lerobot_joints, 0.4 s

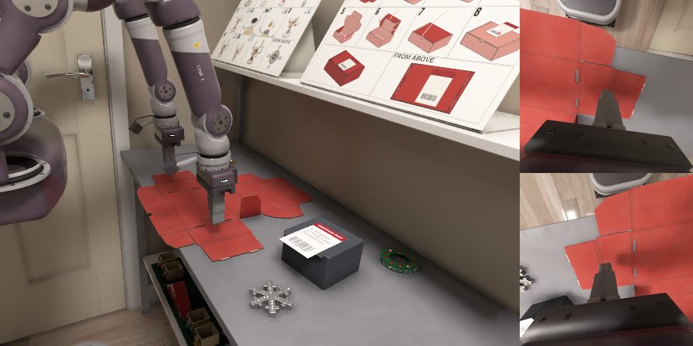R joints -6 27 33 100 -2 15 7, 429 -154 57, 8 0 -100, -1 100 0, 0. L joints -2 29 28 105 1 14 1, 421 177 56, 6 0 -100, 1 100 0, 0. Torso joints 658. Base. Camera 138 -812 454, 48 80 -37, 87 -49 7
{"right_j1.pos": -5.7, "right_j2.pos": 27.0, "right_j3.pos": 32.7, "right_j4.pos": 100.4, "right_j5.pos": -1.7, "right_j6.pos": 15.3, "right_j7.pos": 6.9, "right_grip.pos": 0, "left_j1.pos": -1.9, "left_j2.pos": 29.2, "left_j3.pos": 28.1, "left_j4.pos": 104.9, "left_j5.pos": 0.6, "left_j6.pos": 14.1, "left_j7.pos": 0.9, "left_grip.pos": 0, "t1.pos": 658.4, "forward.pos": 0.0, "left.pos": 0.0, "turn_left.pos": 0.0}

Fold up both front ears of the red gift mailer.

{"right_j1.pos": -3.0, "right_j2.pos": 25.6, "right_j3.pos": 38.6, "right_j4.pos": 107.4, "right_j5.pos": -1.4, "right_j6.pos": 7.7, "right_j7.pos": 4.1, "right_grip.pos": 0, "left_j1.pos": 1.5, "left_j2.pos": 28.2, "left_j3.pos": 33.8, "left_j4.pos": 111.6, "left_j5.pos": 0.0, "left_j6.pos": 6.6, "left_j7.pos": -1.8, "left_grip.pos": 0, "t1.pos": 658.4, "forward.pos": 0.1, "left.pos": 0.0, "turn_left.pos": 0.0}
